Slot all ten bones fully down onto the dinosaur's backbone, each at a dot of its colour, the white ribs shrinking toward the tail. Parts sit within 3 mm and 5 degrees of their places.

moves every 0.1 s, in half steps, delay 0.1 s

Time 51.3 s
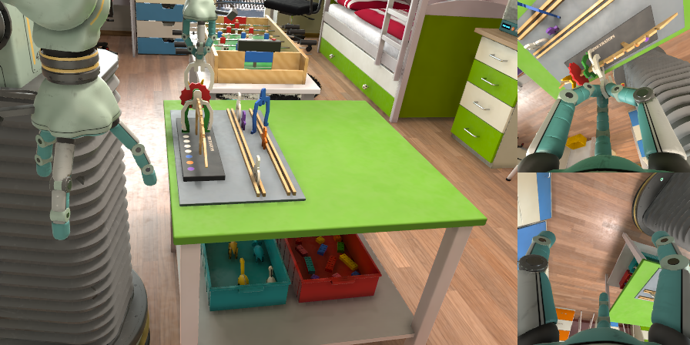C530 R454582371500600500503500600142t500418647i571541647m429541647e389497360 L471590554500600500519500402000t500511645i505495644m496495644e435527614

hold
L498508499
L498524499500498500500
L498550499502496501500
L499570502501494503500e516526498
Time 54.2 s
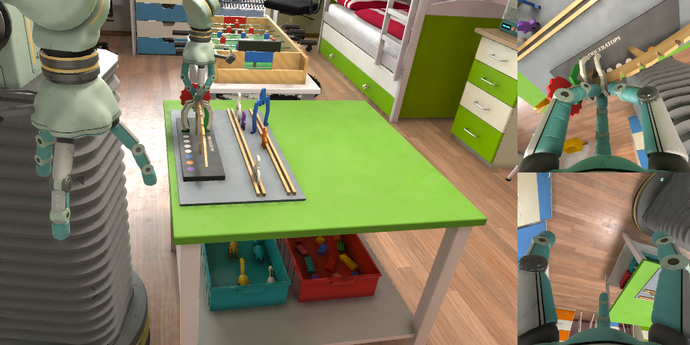C530 R454582371500600500503500600142t500418647i571541647m429541647e389497360 L471618554499600500522500402009t500515645i509492644m492492644e440540614

L514466530500482500500t500502501i505499502m494499501
L521480543500468500500t500502501i504499501m496499501
L526490552500458500500t500502501i503500501m497500501
L526498556502456501500i502500501
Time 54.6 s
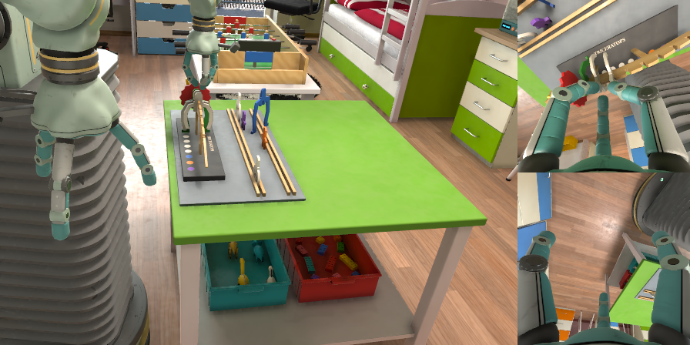C530 R454582371500600500503500600142t500418647i571541647m429541647e389497360 L473612557499600500529500404016t500516645i513491646m487491645e436538616

L526502556502456501500
L527504555502456501500
L525506554501454498500
L525506554501454498500
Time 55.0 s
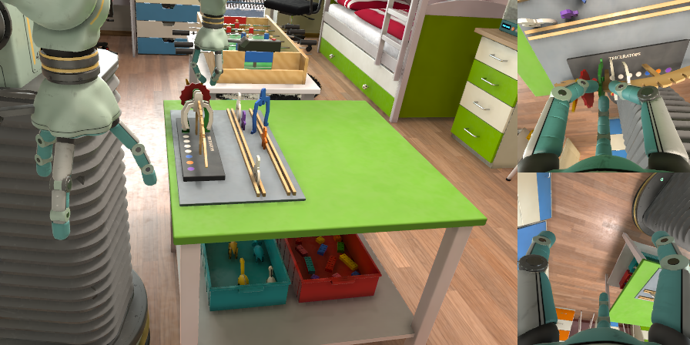C530 R454582371500600500503500600142t500418647i571541647m429541647e389497360 L478612567498600500553501415019t500517646i515491647m485491646e432540619

L525508554501454498500e491502505
L527508555500456500500e494504504
L527510555500456500500
L525512554501454498500
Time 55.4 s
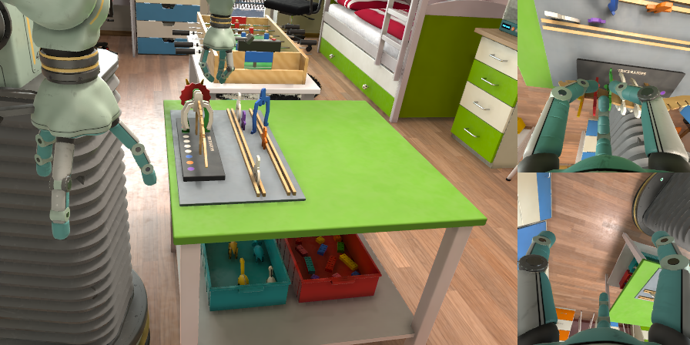C530 R454582372500600500503500600142t500418647i571541647m429541647e389497360 L484614578499600500577501437019t500517646i515491647m485491646e430541621

L526512552503454499500
L524512551503456499500
L526512552501456498500
L526514552501456498500
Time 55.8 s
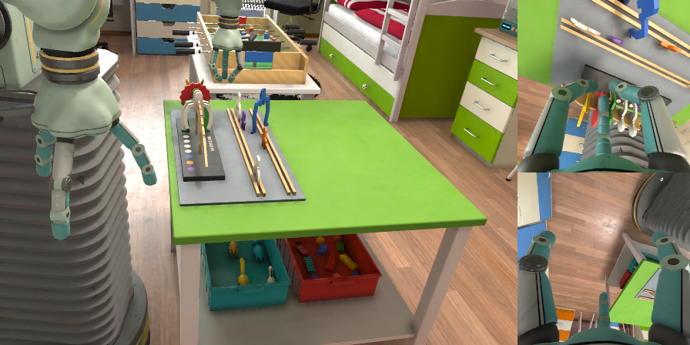C530 R454582372500600500503500600142t500418647i571541647m429541647e389497360 L488616588499600500592501461019t500517646i515491647m485491646e429543621

L524516551500454500500
L524516551500456500500t500504500i503498500m497498500
L525518549501456498500
L525520549503456499500
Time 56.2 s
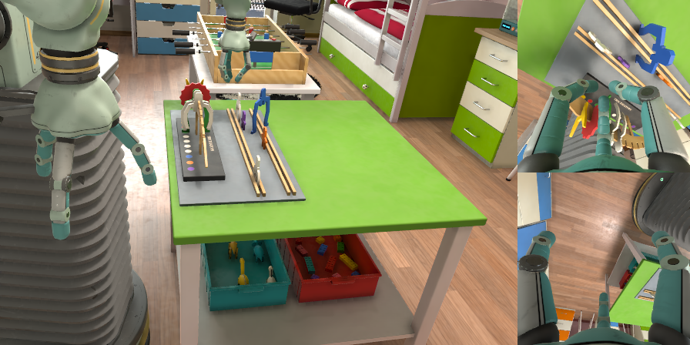C530 R454582372500600500503500600142t500418647i571541647m429541647e389497360 L493619597499600500599501488021t500518646i516491647m484491646e429546621

L522526546503460499500
L519532543501466498500
L512534529501478498500
L505530515
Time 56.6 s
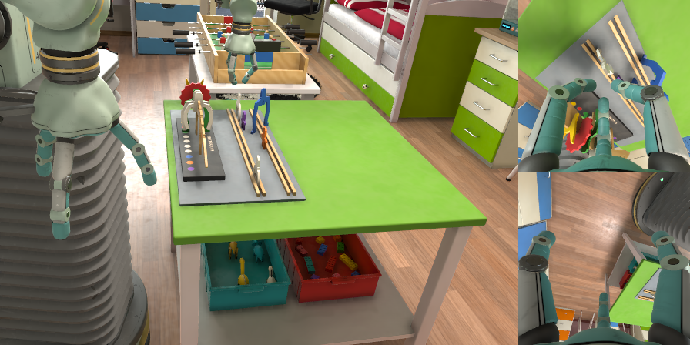C530 R454582372500600500503500600142t500418647i571541647m429541647e389497360 L498624605499600500599501513026t500521646i518489647m482490646e431548621

L500520504
L498508499500500500500
hold
hold
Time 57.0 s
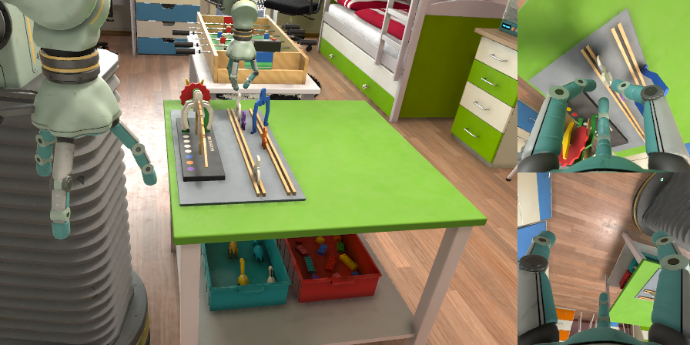C530 R454582372500600500503500600142t500418647i571541647m429541647e389497360 L499629607499600500598500518026t500521646i518489647m482489646e432550620

hold
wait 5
L498504499
L498514499
L498528499
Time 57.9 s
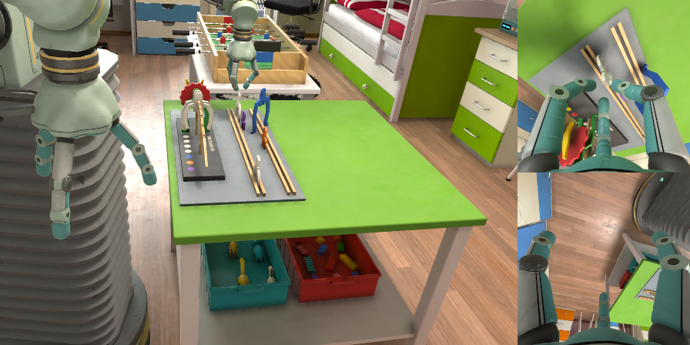C530 R454582372500600500503500600142t500418647i571541647m429541647e389497360 L499630607499600500598501517026t500521646i518489647m482489646e432550620

L498534499t500497500i496502500m503502500
L498532499t500496500i496503500
L499524497t500496500i496503500m504502500
L498512499t500496500i495503500m504502500
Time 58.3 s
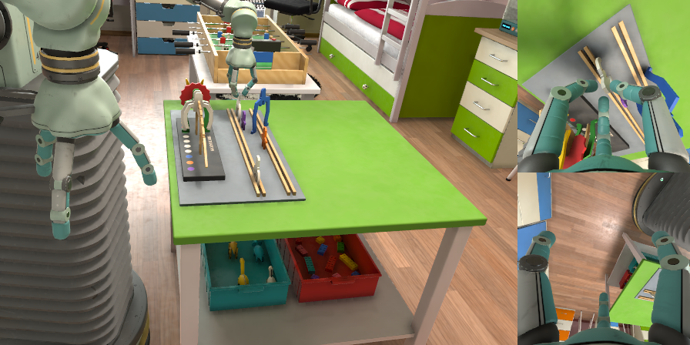C530 R454582372500600500503500600142t500418647i571541647m429541647e389497360 L499636607499600500598501517020t500518646i515491647m484491646e433553619

L498504499t500496500i495503500m504502500
Lt500496500i495503500m504502500
L498496499t500496500i495503499m504502500
L498484499t500496500i495503499m504503500
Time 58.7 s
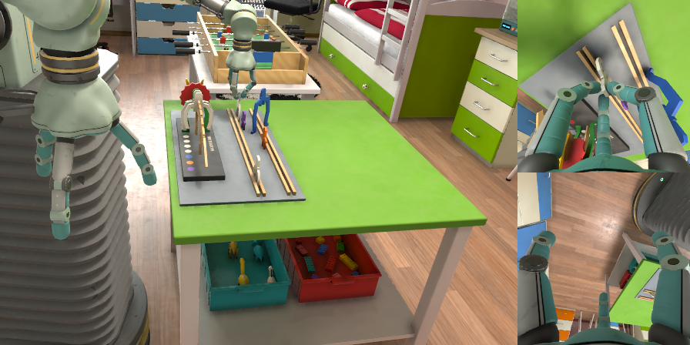C530 R454582372500600500503500600142t500418647i571541647m429541647e389497360 L499637607499600500598501517011t500514646i511494647m488493647e434554619

L496468498501500498500t500501500i499500500m502502500
L494446493501506498500t500488493i485509490m514509490
L490432483500514500500t500476484i472517476m527516477e492464503
L486426470500526500500t500468477i466521465m533520467
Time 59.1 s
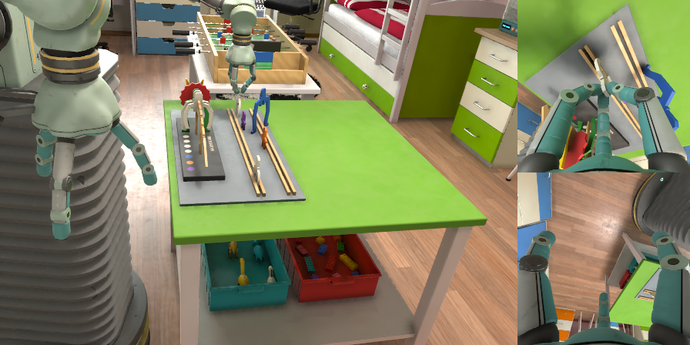C530 R454582372500600500503500600142t500418647i571541647m429541647e389497360 L499632607500600500599500517005t500513646i507495646m492495646e432552620

L482428460500538500500i469521467
L478432454500544500500t500471480i468520467
L475434451500548500500
L476436449499548502500
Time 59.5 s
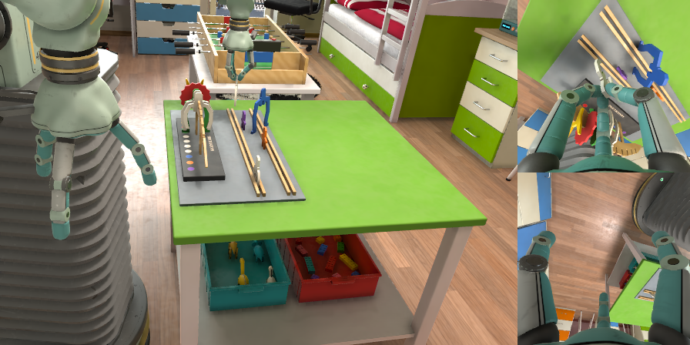C530 R454582372500600500503500600142t500418647i571541647m429541647e389497360 L496620600500600500600500496000t500511645i504495644m495495644e430546621

L475438446499548502500
L476442444499548502500
L475444442500548500500
L475444442500546500500
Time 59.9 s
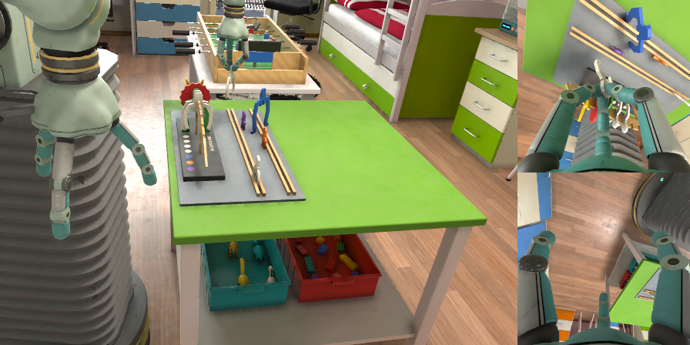C530 R454582372500600500503500600142t500418647i571541647m429541647e389497360 L492609591500600500594500467000t500511645i504495644m494495644e429541621

L473446441500546500500
L471448440500546500500
L470452438499548502500
L471456436499548502500
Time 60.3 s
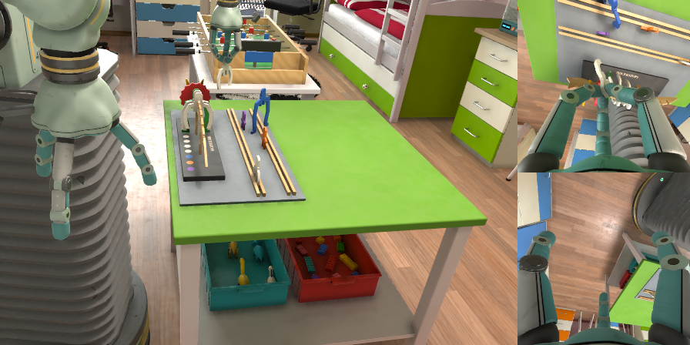C530 R454582372500600500503500600142t500418647i571541647m429541647e389497360 L487599579500600501579500438000t500511645i504495644m494495644e429536620

L469458433498548499500
L468462430498548499500
L469466429500548500500
L467476428499546502500e529470471
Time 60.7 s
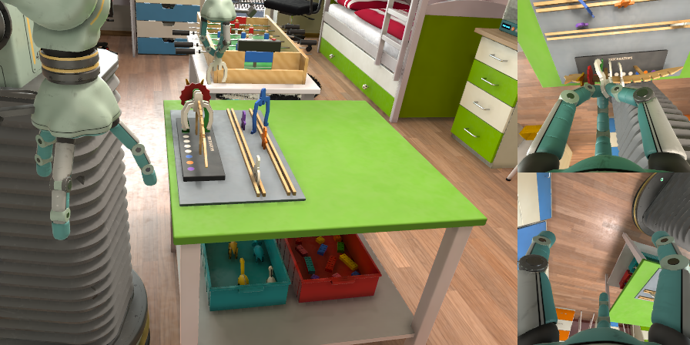C530 R454582371500600500503500600142t500418647i571541647m429541647e389497360 L482592567501600500557500418000t500511645i504495644m494495644e432531618

L465484427499546502500
L465494427500546500500
L467504430500544500500
L473512441498532499500
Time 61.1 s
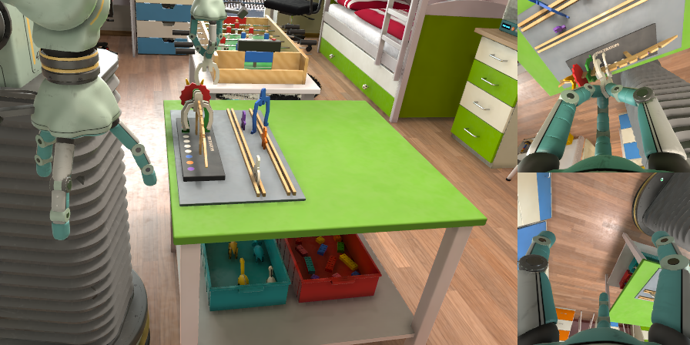C530 R454582371500600500503500600142t500418647i571541647m429541647e389497360 L476590553500600501531501405000t500511645i504495644m494495644e437527613

L479514457497518501500
L488510476
hold
hold
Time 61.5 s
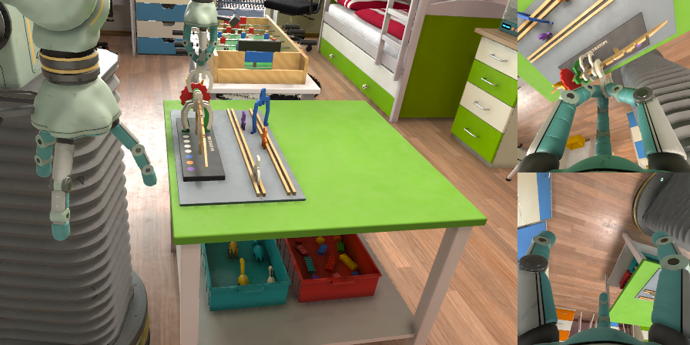C530 R454582371500600500503500600142t500418647i571541647m429541647e389497360 L473592546500600500520500402000t500511645i504495644m494495644e442526609

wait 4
L498498504
hold
hold
L497498501
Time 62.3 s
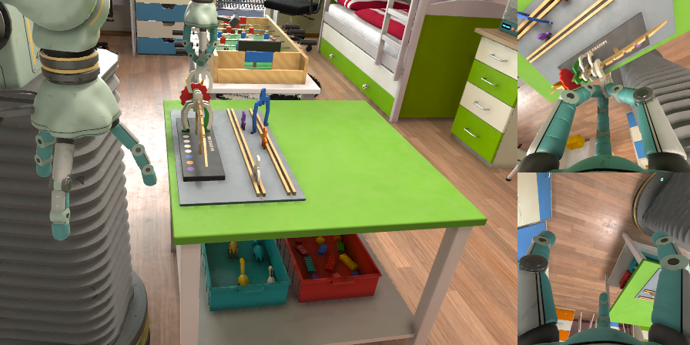C530 R454582371500600500503500600142t500418647i571541647m429541647e389497360 L473592546500600500520500402000t500511645i504495644m494495644e441527609

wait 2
L497512501501502498500
L497530503
L497560503501504498500
L497582503501504498500
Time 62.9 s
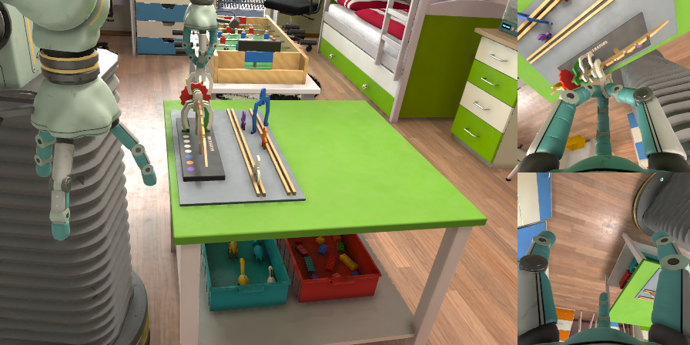C530 R454582371500600500503500600142t500418647i571541647m429541647e389497360 L473594546500600500519500402000t500511645i504495644m494495644e442528609

L497586503
L497576501
L497560501
L497548501
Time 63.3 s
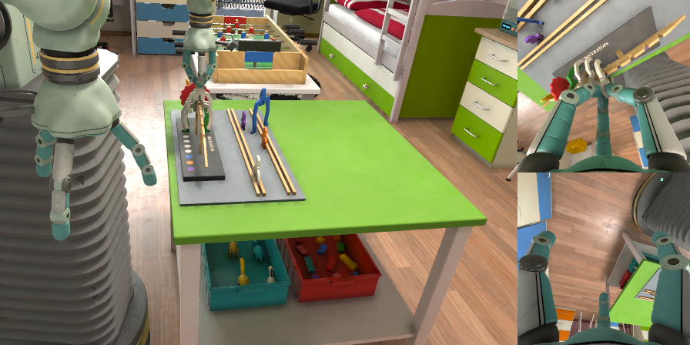C530 R454582371500600500503500600142t500418647i571541647m429541647e389497360 L473607546501600501517500402000t500511645i504495644m494495644e444536609

L497540501
L497542501
L497540501
L497534501
